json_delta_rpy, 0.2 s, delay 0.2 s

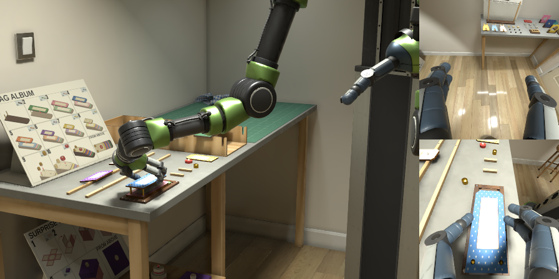R 425 -447 48, -67 -35 -65, -56 81 14, 56, tips 0 -36 146, 12 41 147, -12 33 147. L 490 418 395, 76 31 -57, 38 -92 1, 126, tips 0 75 145, 12 -74 147, -12 -74 147. Base. Camera 1221 942 547, -57 -78 -24, -81 59 0

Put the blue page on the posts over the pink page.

{"right": {"position": {"x": 0.2, "y": 0.7, "z": -8.0}, "grip": 0.32}}
